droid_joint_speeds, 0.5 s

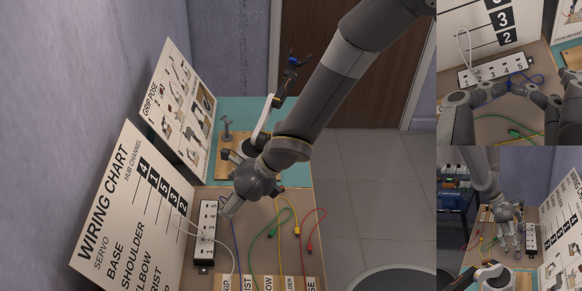R joints -33 42 -10 118 9 -13 116, 621 221 79, 52 11 -85, 3 -99 -12, 4, tips 0 -15 159, 30 98 175, 0 12 161, -30 97 175. Torso joints 874. Camera 321 830 888, 34 -66 -66, -91 -42 -5

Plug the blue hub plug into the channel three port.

[-0.04, 0.19, -0.09, 0.20, 0.21, -1.15, 0.18, 1.00, 0.000, 0.001, -0.002, 0.000, -0.006, 0.002, 0.000, -0.002, -0.002, 0.000, -0.004, 0.003, -0.001]
